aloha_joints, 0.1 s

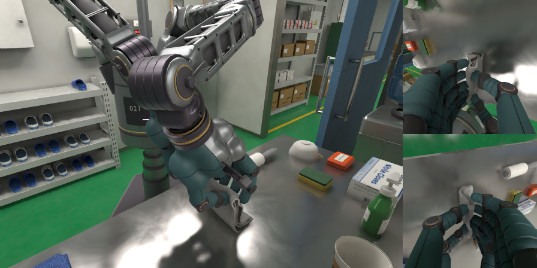R joints -11 70 26 82 -30 36 -80, 647 346 122, -9 44 -89, -58 71 40, 9, tips 0 -19 231, 37 15 234, 0 19 235, -37 16 234. L joints 31 74 51 61 -83 103 154, 730 411 120, -38 33 -86, 54 -68 -50, 10, tips 0 18 230, 37 -15 233, 0 -20 235, -37 -14 233. Torso joints 220. Camera 1198 377 493, -91 -7 -42, -8 100 1
[0.533, 1.294, 0.886, 1.064, -1.452, 1.792, 2.693, 0.05, 0.000, 0.018, 0.230, 0.037, -0.015, 0.233, 0.000, -0.020, 0.235, -0.037, -0.014, 0.233, -0.197, 1.226, 0.453, 1.427, -0.517, 0.629, -1.388, 0.04, 0.000, -0.019, 0.231, 0.037, 0.015, 0.234, 0.000, 0.019, 0.235, -0.037, 0.016, 0.234, 0.220]

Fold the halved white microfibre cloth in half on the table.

[0.504, 1.185, 0.718, 1.105, -1.347, 1.806, 2.637, 0.00, 0.000, 0.014, 0.229, 0.037, -0.015, 0.233, 0.000, -0.014, 0.233, -0.037, -0.014, 0.233, -0.322, 1.141, 0.395, 1.543, -0.528, 0.481, -1.219, 0.00, 0.000, -0.014, 0.229, 0.037, 0.013, 0.233, 0.000, 0.013, 0.233, -0.037, 0.014, 0.234, 0.219]
